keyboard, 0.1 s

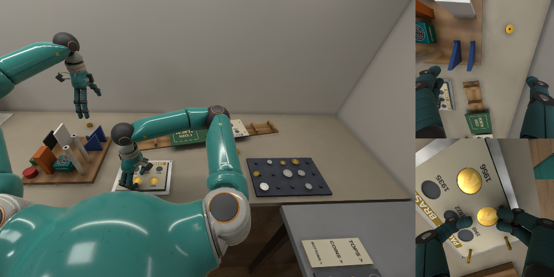R -234 633 422, -1 100 -2, -32 -2 -95, 37, tips 0 -28 129, 12 26 131, -12 26 130. L -459 463 671, 0 100 0, -6 0 100, 126, tips 0 83 140, 12 -82 142, -12 -82 142. Base. Camera 651, 4 68 73, 100 -6 0

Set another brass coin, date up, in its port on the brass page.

R> d2 r5 x4 thumb 0 2 -1 index 0 -2 -1 middle 0 -2 0 L> x1
